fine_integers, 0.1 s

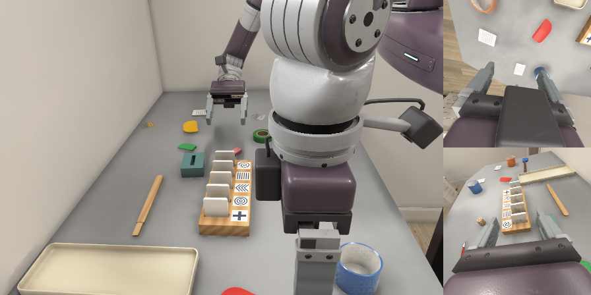R 490 -135 135, 2 91 -42, 100 -2 1, 80. L 360 399 230, 0 0 -100, 0 -100 0, 94. Base. Camera 402 628 484, 12 -86 -49, -99 -10 -6
48998,-13489,13507,-15292,-15151,-9942,7988,35962,39851,23011,31399,1,-35,9400,0,0,0

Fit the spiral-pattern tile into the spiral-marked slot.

48939,-14953,14675,-15217,-15163,-9911,7988,35971,39841,23019,31402,0,-20,9400,7,0,0
